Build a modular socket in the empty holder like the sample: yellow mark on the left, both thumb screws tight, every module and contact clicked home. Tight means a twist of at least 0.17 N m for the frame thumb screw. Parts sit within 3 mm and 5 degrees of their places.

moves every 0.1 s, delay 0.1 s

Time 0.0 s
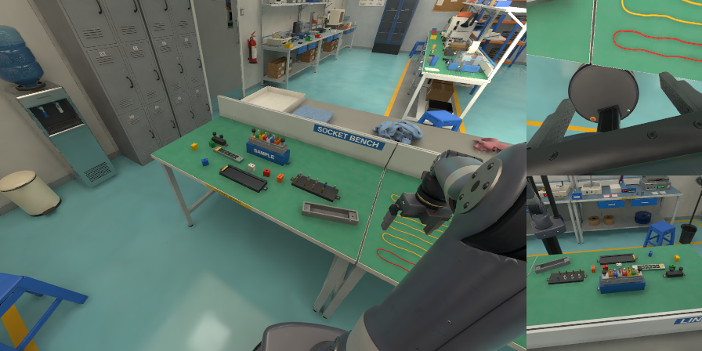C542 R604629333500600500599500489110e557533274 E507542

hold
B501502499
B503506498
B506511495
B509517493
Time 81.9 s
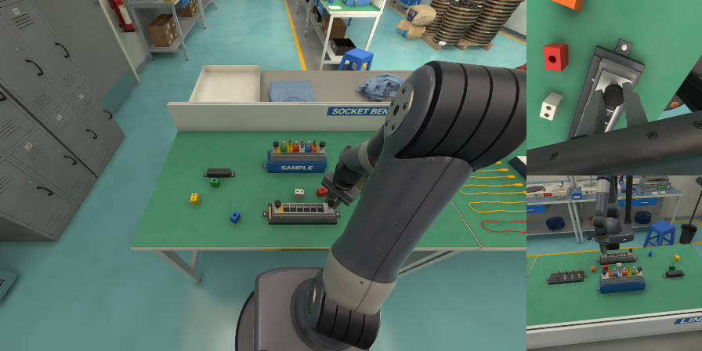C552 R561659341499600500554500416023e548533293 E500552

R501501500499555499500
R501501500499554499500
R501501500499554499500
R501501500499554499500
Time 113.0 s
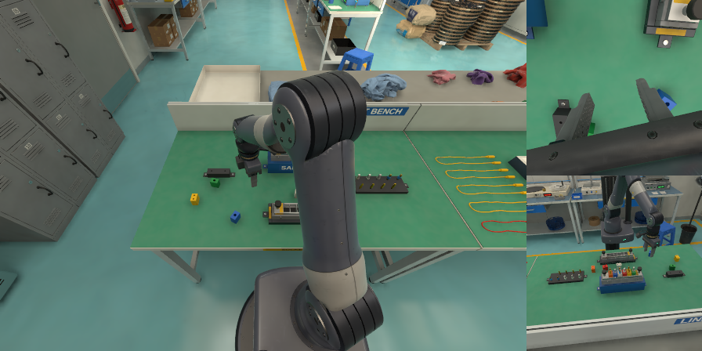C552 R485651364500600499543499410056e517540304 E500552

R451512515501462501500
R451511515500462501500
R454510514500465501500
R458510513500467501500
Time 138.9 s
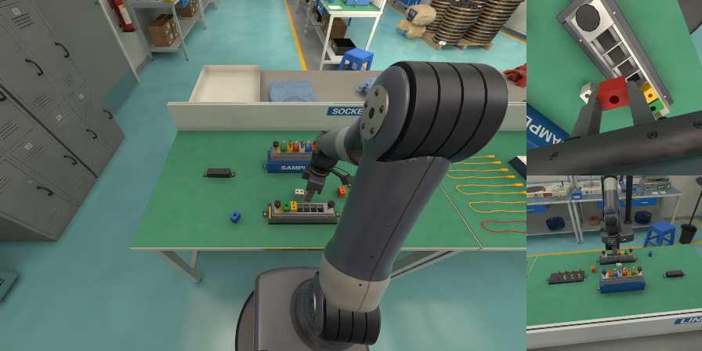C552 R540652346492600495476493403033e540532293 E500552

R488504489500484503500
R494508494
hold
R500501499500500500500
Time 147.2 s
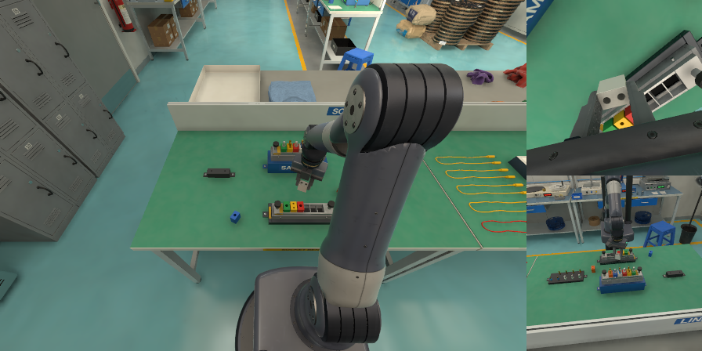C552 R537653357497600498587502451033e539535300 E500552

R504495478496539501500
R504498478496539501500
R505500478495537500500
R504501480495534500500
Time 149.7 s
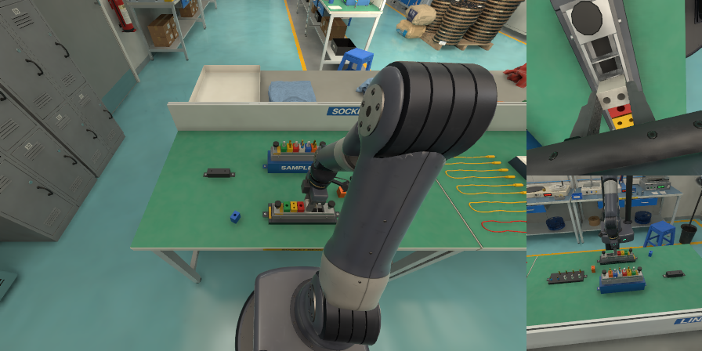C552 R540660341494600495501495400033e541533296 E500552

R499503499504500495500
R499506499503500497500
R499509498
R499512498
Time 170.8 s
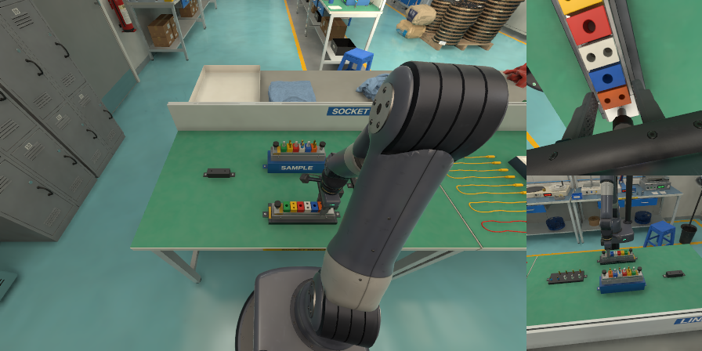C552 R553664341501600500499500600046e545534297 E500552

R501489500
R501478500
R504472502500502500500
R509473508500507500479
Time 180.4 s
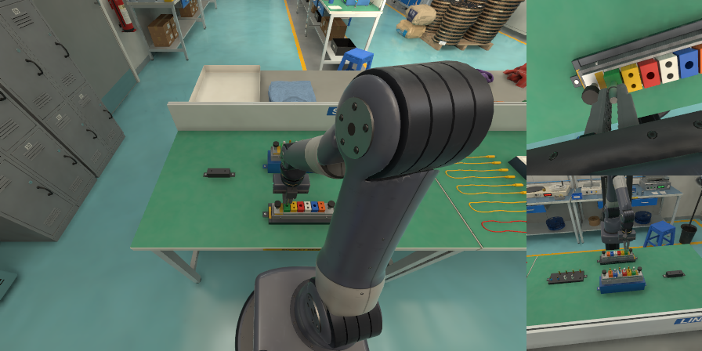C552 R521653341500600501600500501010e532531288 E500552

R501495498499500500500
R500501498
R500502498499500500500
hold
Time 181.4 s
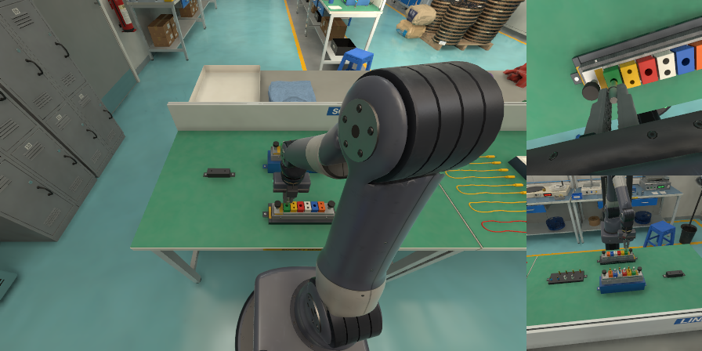C552 R521652341500600500600500501010e532530287 E500552

R500506500
R500504499
R500504499
R501505499
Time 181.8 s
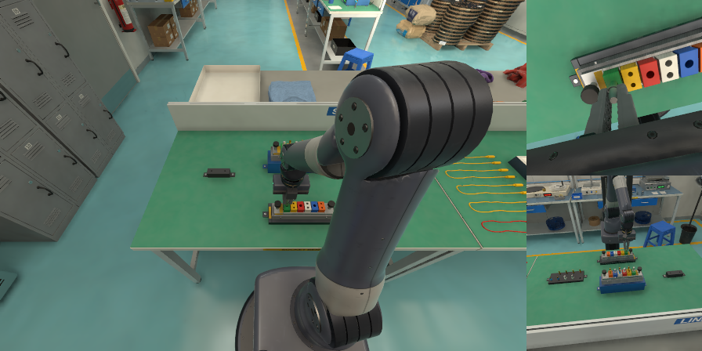C552 R521654341500600501600500501010e532531288 E500552

hold
hold
R501498500
R501492500
R500492500
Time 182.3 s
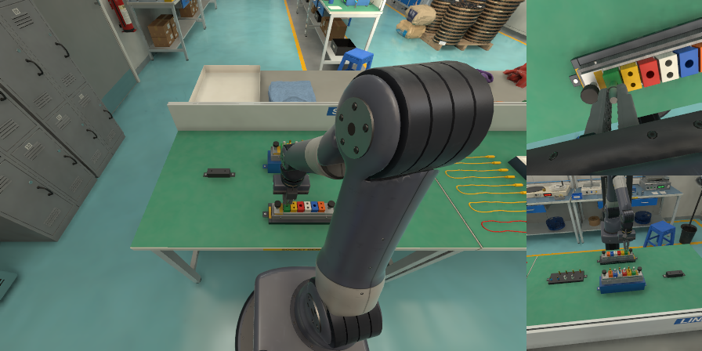C552 R521654341500600501600500501010e532531288 E500552

hold
hold
hold
R501503500
R501505501
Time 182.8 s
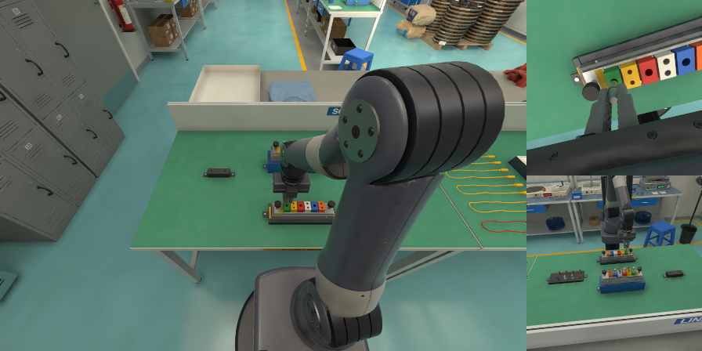C552 R521652341500600501600500501010e532530287 E500552

R500505500
R500504500
R501505500
R501506500
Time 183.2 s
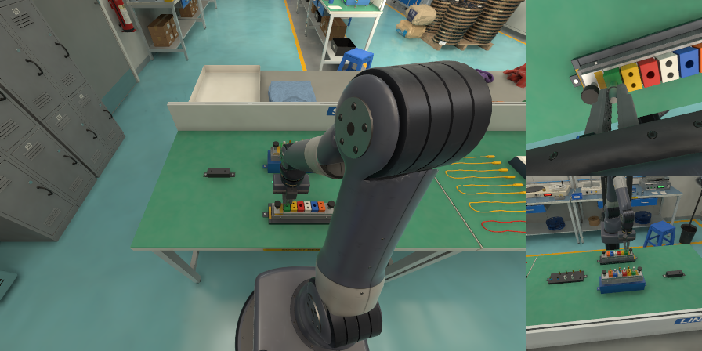C552 R521654341500600501600500501010e532531289 E500552

hold
hold
R501499500
R501492500
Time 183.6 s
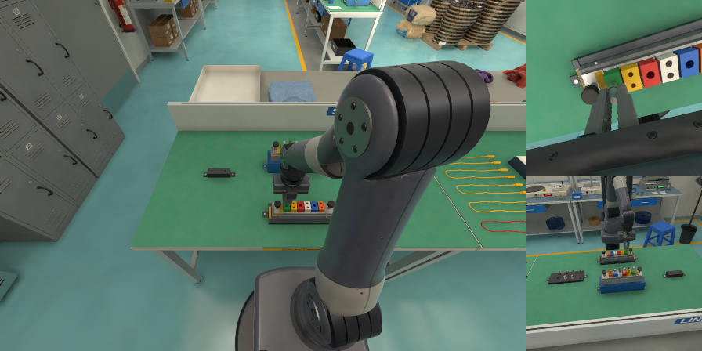C552 R521654341500600501600500501010e532531289 E500552

R500492499
hold
R501500499
hold
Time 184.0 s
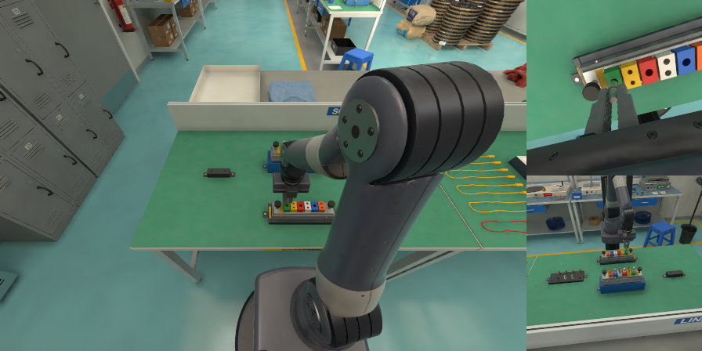C552 R521652341500600501600500501010e532530287 E500552

hold
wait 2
R500503499
R500506498
R501506498
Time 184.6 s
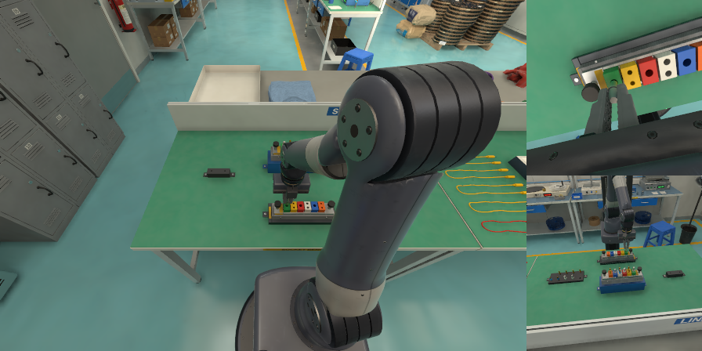C552 R521653340500600501600500501010e532530287 E500552

R501504499
R500504500
R500505500
hold
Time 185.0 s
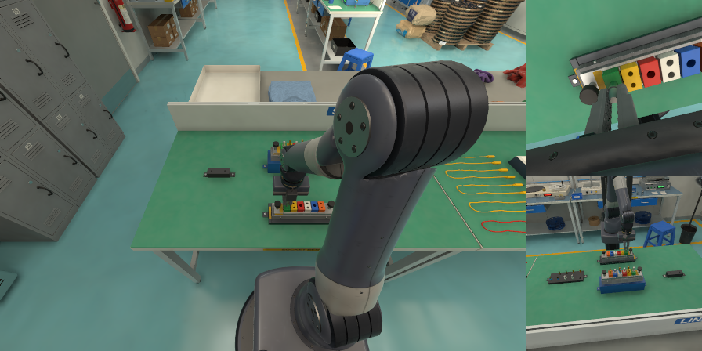C552 R521655340500600501600500501010e532531289 E500552

hold
R501500499
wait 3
R500503500
R500506500
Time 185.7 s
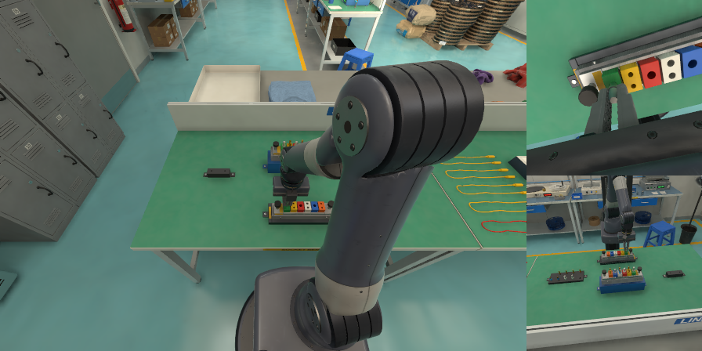C552 R521656340500600501600500501010e532531290 E500552

R501509499
R501510499
R501510499
R501511499
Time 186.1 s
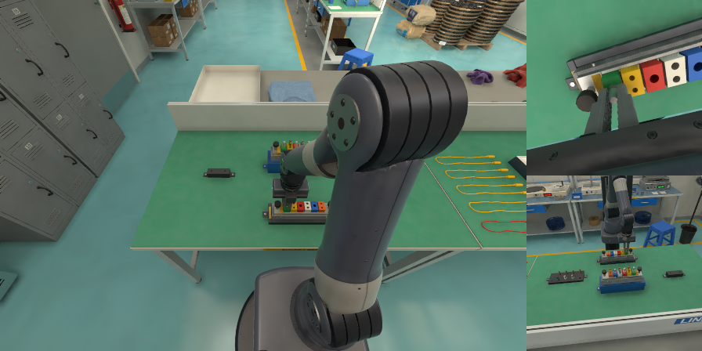C552 R521659340500600501600500501010e531532293 E500552

hold
hold
R501507499
R501503499
R501500499
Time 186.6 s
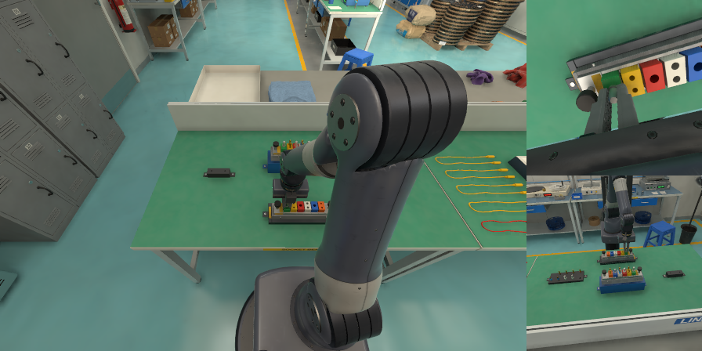C552 R521659340500600501600500501010e531532293 E500552

R501498499
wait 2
R501499500
R501500500500500500510
R501501500500500500506
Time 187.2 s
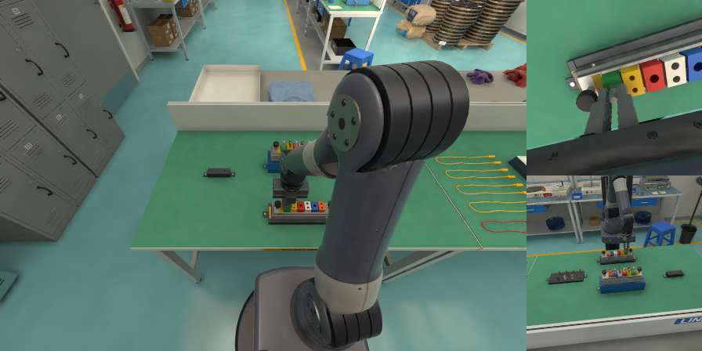C552 R521659340500600501600500501010e531532292 E500552

hold
R500500499
R500497499
R501488500
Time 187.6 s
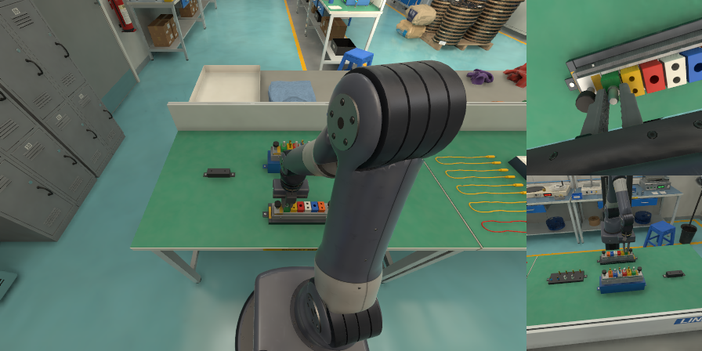C552 R521659340500600500600500501016e531532293 E500552

R503478501
R514476504
R527481509
R539491514
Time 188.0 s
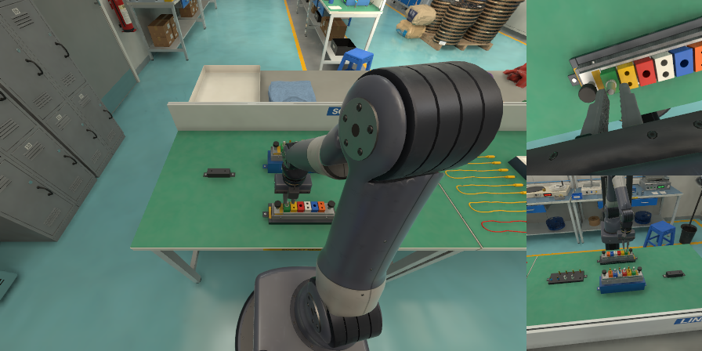C552 R524652341500600501600500501016e533530287 E500552

R547500517500500500505
R550506518
R552508519
R552509518
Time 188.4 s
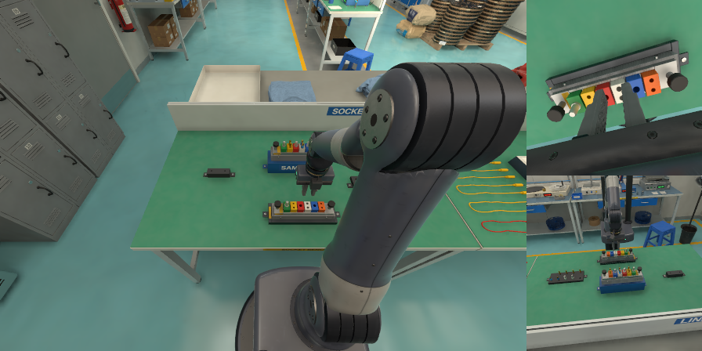C552 R542650348499600500600501501021e540531290 E500552

R552508518
R552508518
R551508518
R551509519
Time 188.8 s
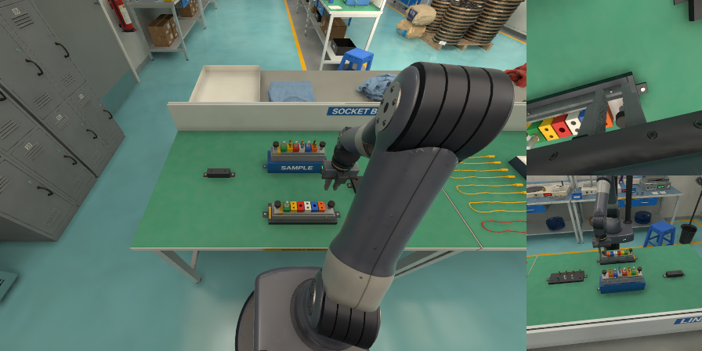C552 R564654356499600500600501501021e549536299 E500552

R551509518
R550508518
R547507517
R542507515
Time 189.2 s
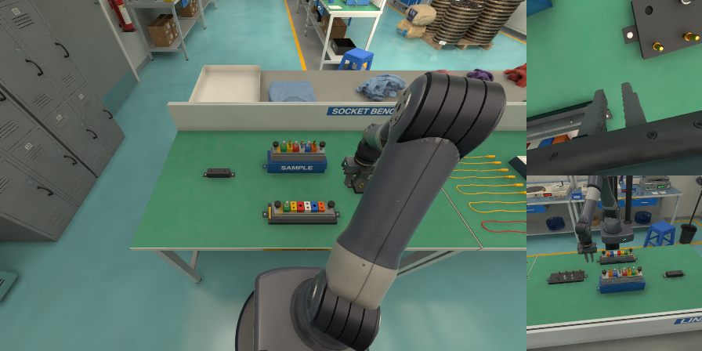C552 R586657364500600500600500501021e560543307 E500552

R533507511
R521508507
R510509503500500500500
R503505501
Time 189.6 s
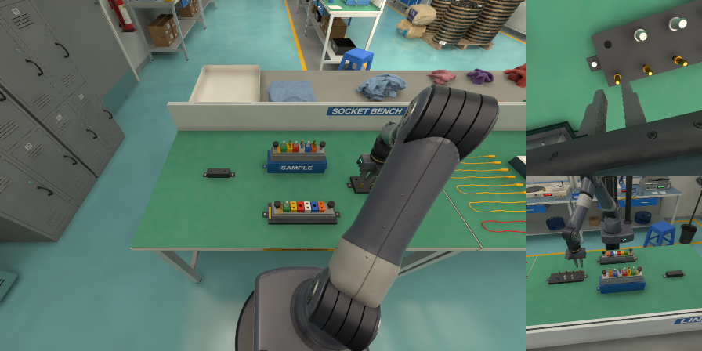C552 R601661369500600500600500501021e569550313 E500552

R501501500
hold
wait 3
R499499498
hold
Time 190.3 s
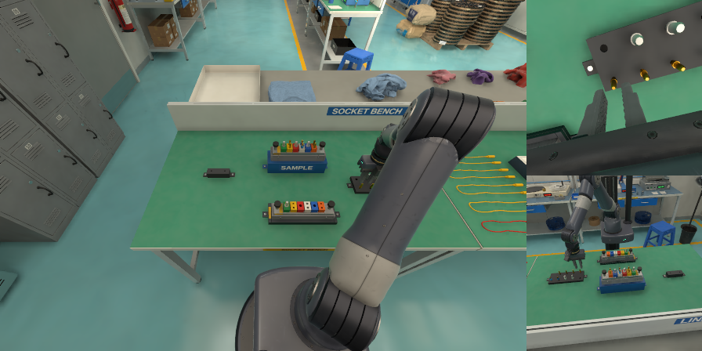C552 R602662370500600500600500501021e569551314 E500552

hold
hold
R499507499
R499514499
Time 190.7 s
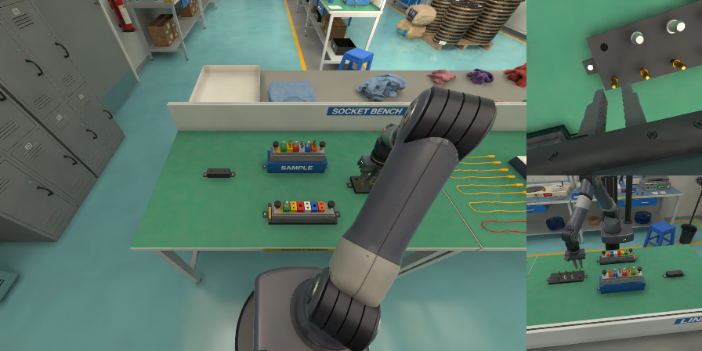C552 R602662370500600500600500501021e569550313 E500552

R499517500
R500515500
R500511499
R500505499
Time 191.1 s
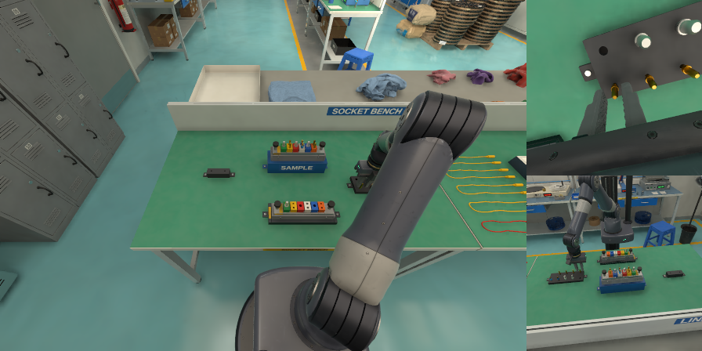C552 R602669370500600500600500501021e571554316 E500552

R499502499
hold
hold
R500499499500500500479
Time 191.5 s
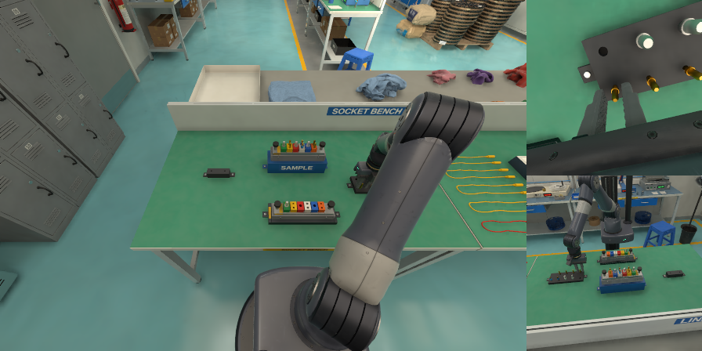C552 R601671370500600500600500501021e571554317 E500552

hold
hold
hold
hold
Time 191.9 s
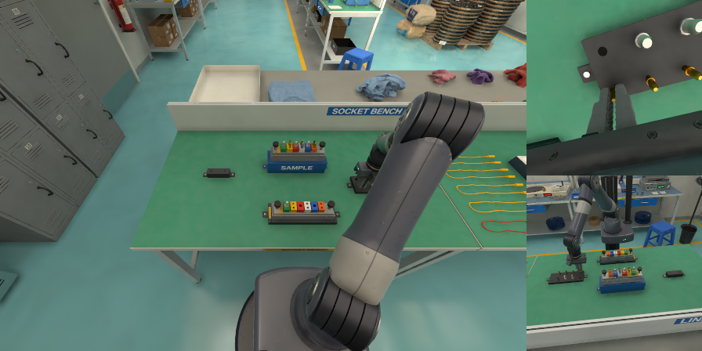C552 R602670370500600500600500501006e571554317 E500552

hold
R499498499
R498488499
R495477498
R479472492500500500500
R464473486
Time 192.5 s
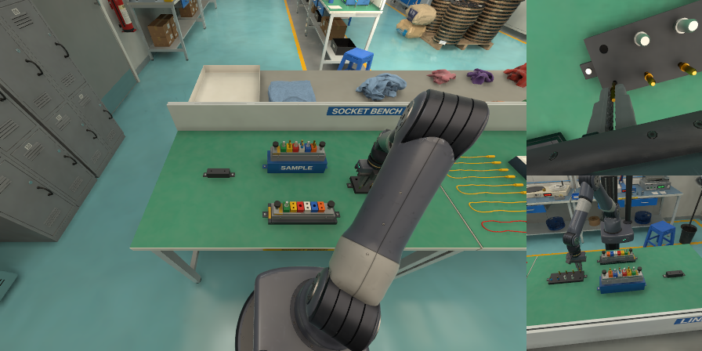C552 R601666369500600500600500501006e569552315 E500552

R454479483
R450485482
R449489481
R448490480
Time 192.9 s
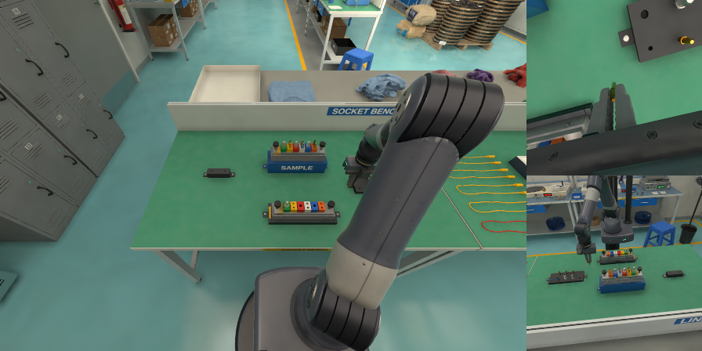C552 R582657363500600500600500501006e558541306 E500552

R447489481
R448489481
R449490481
R449490481
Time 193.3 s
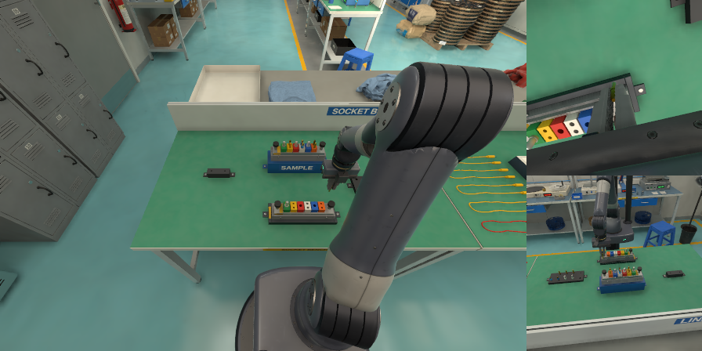C552 R560653354500600500600500501006e547534297 E500552

R449490482
R450491482
R457497484
R465503488
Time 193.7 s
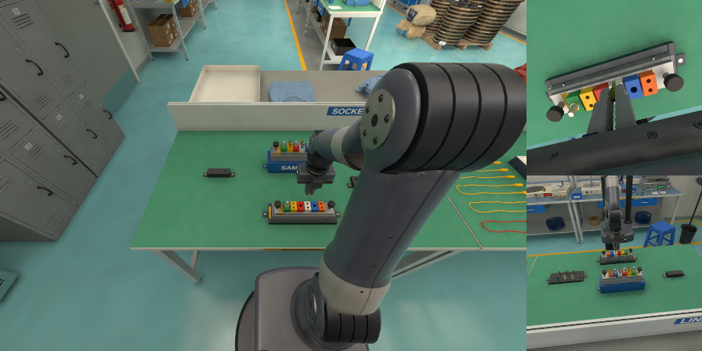C552 R538649346500600500600500501006e538530288 E500552

R479507493
R490510496
hold
R500502500
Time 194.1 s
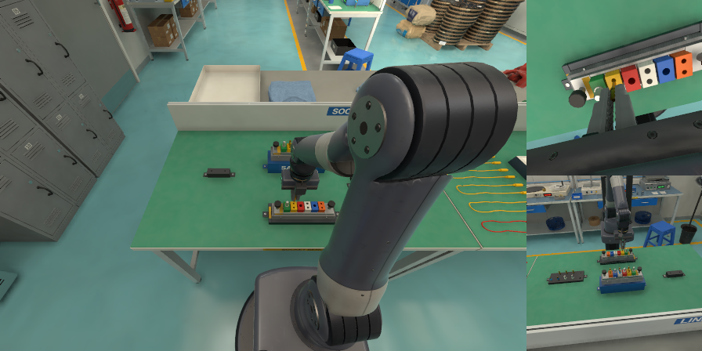C552 R527651343500600500600500501006e535530287 E500552

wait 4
R501500500
hold
hold
hold
R501502500
R501505500
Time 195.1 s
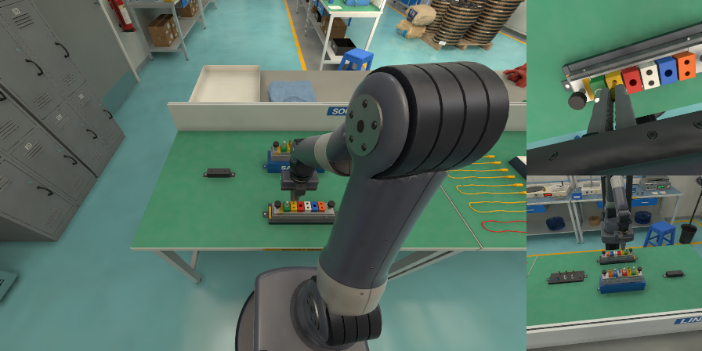C552 R527652343500600500600500501006e534530288 E500552

R501506500
R501506499
R501509499
R501514499
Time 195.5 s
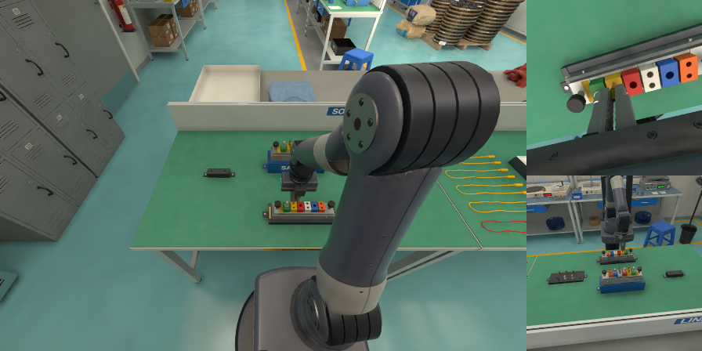C552 R527654343500600500600500501006e534531290 E500552

R500518499499500499500
R500522498
R501526498
R500501502500500500500
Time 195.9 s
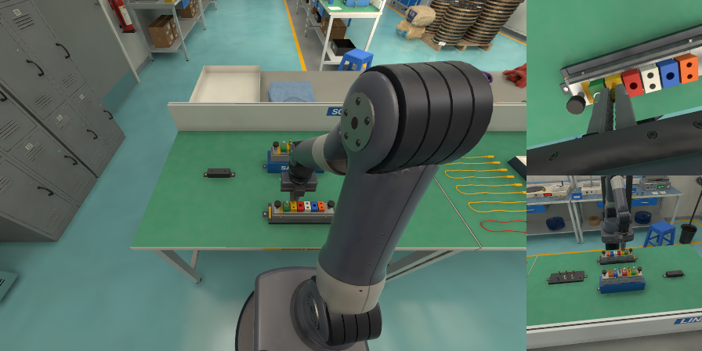C551 R527655344501600501600499501006e534531291 E500552

hold
hold
hold
R501501499
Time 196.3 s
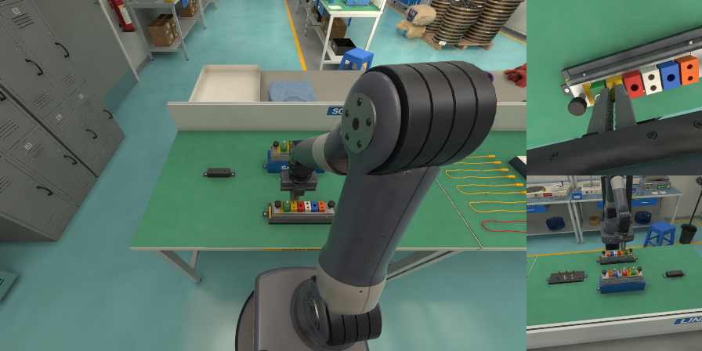C552 R527654344501600501600499501006e534531290 E500552

R501500499
R501499499
R501497499
R501492499
R501490499499500500500
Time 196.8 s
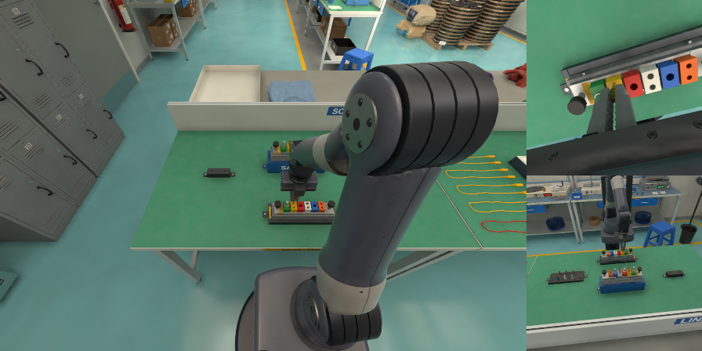C552 R527653343501600501600499501006e534531290 E500552

R501495497
R501501497499500501500
hold
hold
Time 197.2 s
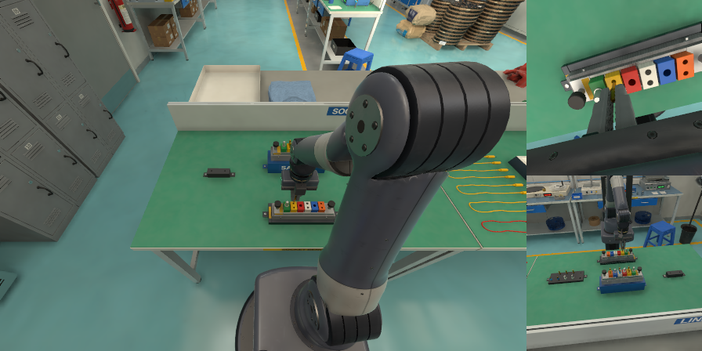C552 R528652343500600500600500501006e535530288 E500552

R500500499
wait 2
R500503500
R500505499
R500506499499500500500
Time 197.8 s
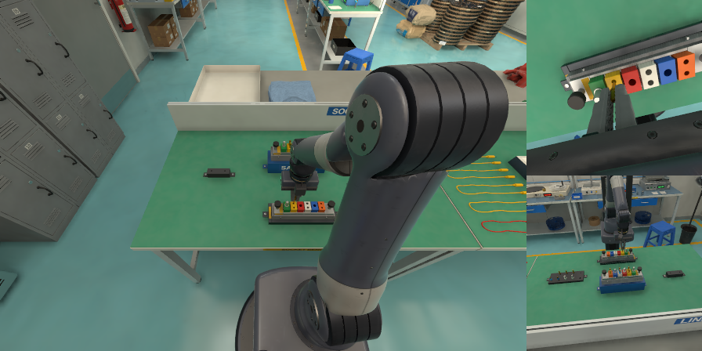C552 R527653343500600500600500501006e534531289 E500552

R501505499
R501505500
R500505499
R500503499
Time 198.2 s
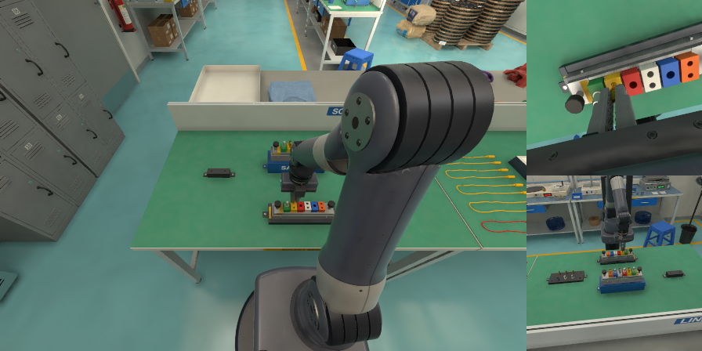C552 R527655343500600499600500501006e534531291 E500552

hold
hold
hold
R501503499
R501507499
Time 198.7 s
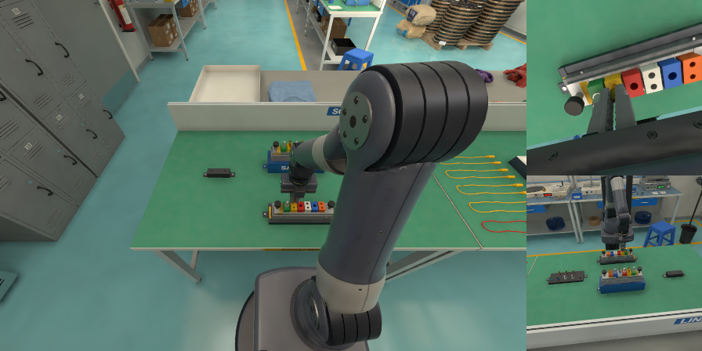C552 R527656343500600499600500501006e534532291 E500552

R501509499
R500510499
R500510499
R500510499
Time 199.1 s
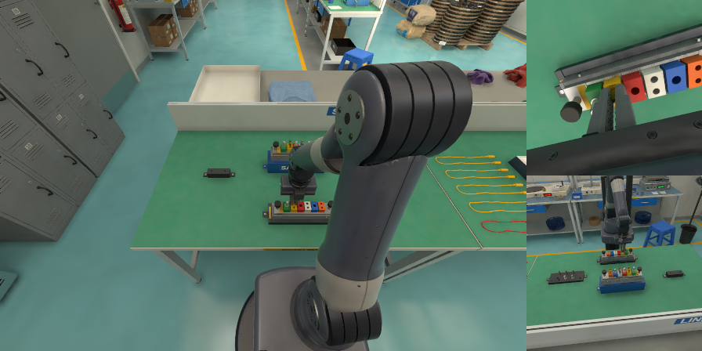C552 R527659343500600499600500501006e534533294 E500552

hold
hold
R501506499
R501502499
R501499499
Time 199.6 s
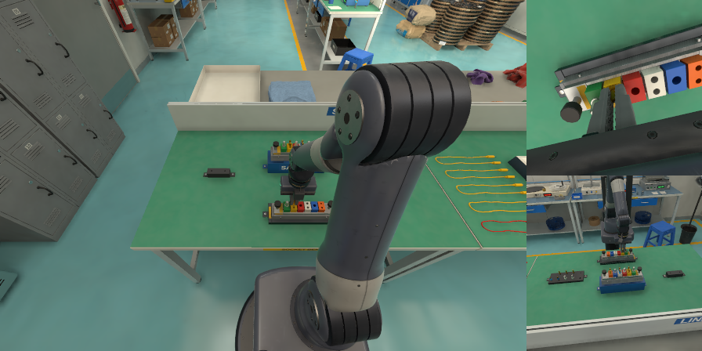C552 R527659343500600499600500501006e534533295 E500552

R500498499
R500497499
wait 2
R501498499
R501500499500500500510
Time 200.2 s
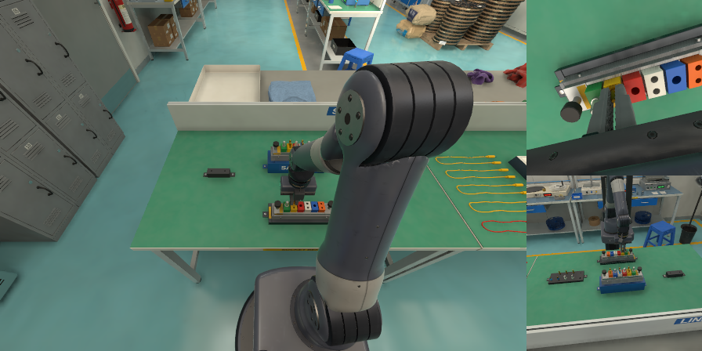C552 R527659342500600499600500501006e534533294 E500552

R501500499500500500507
hold
R500500500
R500498500
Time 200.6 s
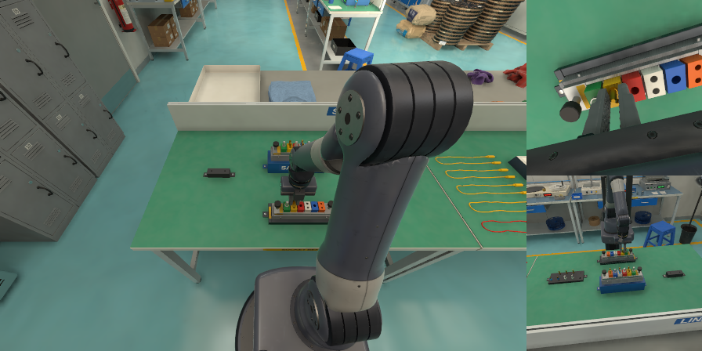C552 R528659342500600499600500501013e534533294 E500552

R500489499
R501480500
R506478501
R514481504
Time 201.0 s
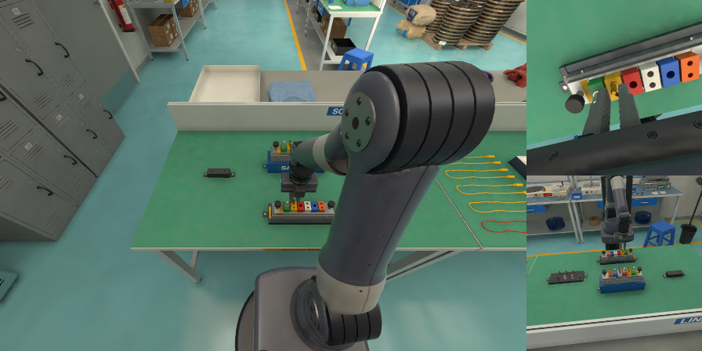C552 R528653343500600499600500501013e534531290 E500552

R529490509
R542500513500500500508
R549506515
R549506515
